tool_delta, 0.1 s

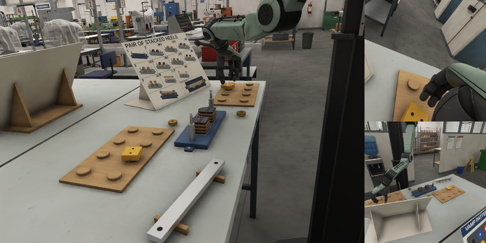R 188 306 1242, 0 100 0, 70 0 72, 52, tips 20 21 148, 31 92 150, 8 92 150, -13 48 80. Base. Camera 368, -3 38 93, 100 7 0

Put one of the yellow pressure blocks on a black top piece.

R501500513500500500500t500500500i500500500m500500500r500500499 B500500500
